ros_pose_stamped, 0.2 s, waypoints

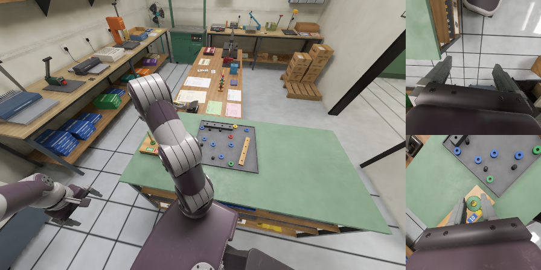R 339 -475 214, -19 -45 -88, -92 38 0, 34. L 435 13 212, 0 0 -100, -11 99 0, 94. Base. Head -65 50. Camera -25 -71 802, 27 -58 -77, -90 -43 0
right_pose: {position: {x: 0.3393, y: -0.4748, z: 0.2141}, orientation: {x: 0.539, y: -0.804, z: 0.137, w: 0.208}}
right_gripper: {position: 0.0342}
left_pose: {position: {x: 0.4348, y: 0.0127, z: 0.2122}, orientation: {x: 0.057, y: -0.998, z: 0.001, w: 0.001}}
left_gripper: {position: 0.0940}
base: {forward: 0.0000, left: 0.0000, turn_left: 0.000}
head: {pan: -1.131, tilt: 0.873}

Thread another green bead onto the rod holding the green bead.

right_pose: {position: {x: 0.3888, y: -0.4654, z: 0.2255}, orientation: {x: 0.603, y: -0.758, z: 0.158, w: 0.193}}
right_gripper: {position: 0.0000}
